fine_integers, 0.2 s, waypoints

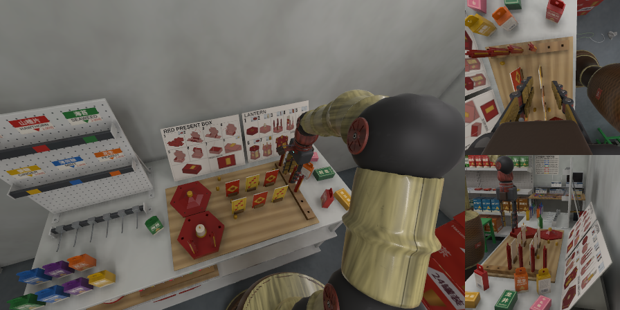R 531 -122 247, 0 1 -100, -99 -13 0, 42. Camera 55 182 945, 66 -7 -75, -11 -99 0
53091,-12214,24737,-23548,20750,113,4242

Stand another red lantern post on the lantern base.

55654,-17766,23425,-24054,20194,-56,4243
